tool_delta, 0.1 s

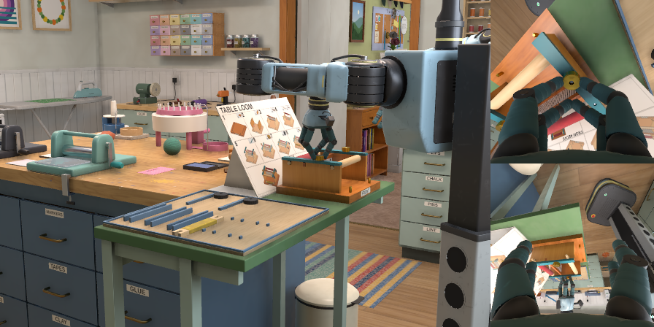R 494 247 2010, -34 88 -34, 71 0 -70, 112, tips 19 -66 131, 19 66 131, -19 66 131, -19 -66 131. L 208 303 1777, -2 100 9, -95 1 -31, 18, tips 18 16 131, 19 -18 131, -19 -6 127, -19 6 127. Base. Camera 435, 0 18 98, 100 0 0

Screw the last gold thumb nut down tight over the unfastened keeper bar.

R500500499t500500500i500500500r500500500 L503490500506501565485t500484494i500524490m500510495r500490495 B500500500
